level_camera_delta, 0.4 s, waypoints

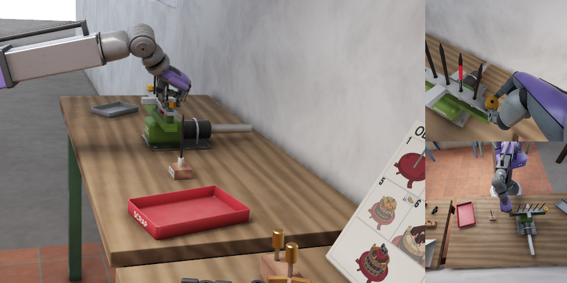R -88 377 1552, -12 94 31, 94 0 35, 5, tips 13 28 122, 15 65 123, 7 32 73, -8 28 66, -17 31 58. Base. Camera 536, 2 30 96, 100 -7 0

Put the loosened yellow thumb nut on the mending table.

R500496502501487500495t506523492i504477493m500501497r500501498l500500500 B500500500
